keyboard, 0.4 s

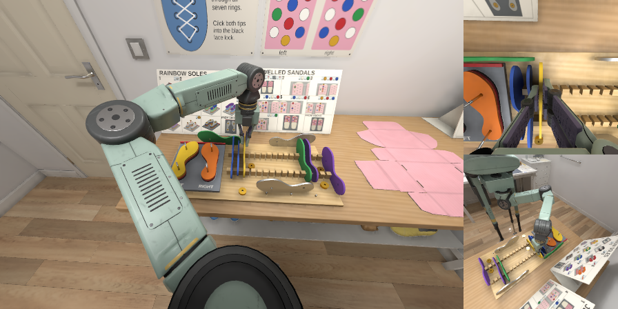R 54 410 494, 0 100 0, 100 0 -5, 5. Base. Head 3 45. Camera 496, 0 71 71, 100 0 0

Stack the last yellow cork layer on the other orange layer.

> r46 x5
